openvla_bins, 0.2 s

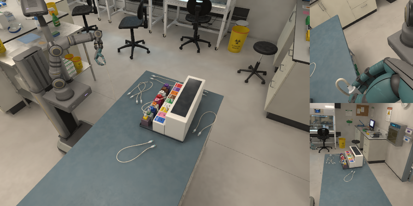R -384 -300 1395, 68 73 -6, -73 68 11, 8, tips 13 28 105, 20 49 106, 5 49 105. Base. Camera 1977, -1 -69 -72

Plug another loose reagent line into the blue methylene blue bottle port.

128 128 129 130 128 129 0 128 128 128 128 128 128 128 128 128 128 128 128
